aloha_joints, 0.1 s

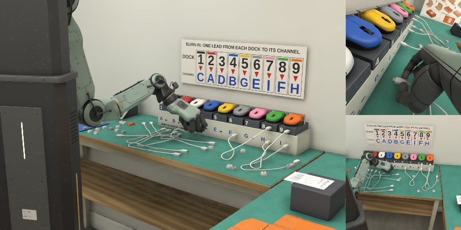R joints 32 9 97 -38 -83 90, 480 -395 28, 29 -20 -93, -47 -88 4, 1, tips 22 42 128, 25 69 131, 8 54 76, -14 52 68. Torso joints 635. Base. Camera -1298 -672 552, 95 20 -24, 21 -98 0
[0.555, 0.160, 1.686, -0.664, -1.454, 1.563, 0.00, 0.022, 0.042, 0.128, 0.025, 0.069, 0.131, 0.008, 0.054, 0.076, -0.014, 0.052, 0.068, 0.635, 0.000, 0.000, 0.000]

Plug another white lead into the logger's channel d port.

[0.555, 0.209, 1.617, -0.695, -1.492, 1.641, 0.00, 0.025, 0.061, 0.118, 0.028, 0.050, 0.119, 0.008, 0.054, 0.076, -0.014, 0.052, 0.068, 0.635, 0.000, 0.000, 0.000]
